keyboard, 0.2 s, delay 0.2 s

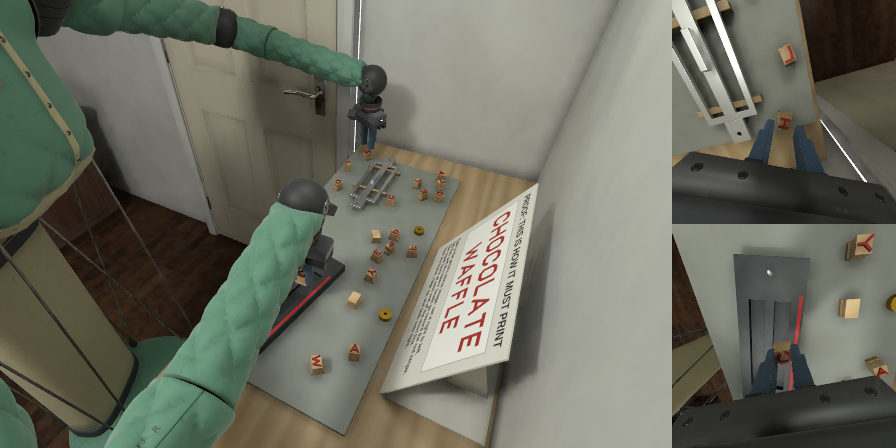R -68 616 515, -7 100 6, 93 9 -36, 19. L 108 638 1095, 0 100 1, -57 -1 82, 28. Base. Camera 709, 0 67 74, 100 -1 0

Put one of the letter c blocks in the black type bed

R> a24 f4 s24 e5 j1 x6 L> r1
